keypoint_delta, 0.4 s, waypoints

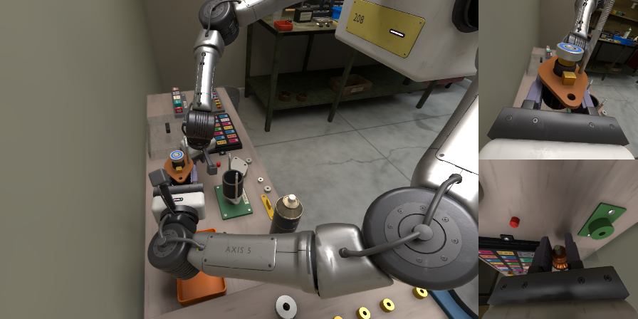R -128 528 555, -20 95 23, -77 0 -64, 24. L -118 378 345, -15 0 99, 99 0 15, 43. Base. Camera 591, 2 69 73, 100 -3 0

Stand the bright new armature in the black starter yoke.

R529432506474509420505500461 L500500500490499498509499501
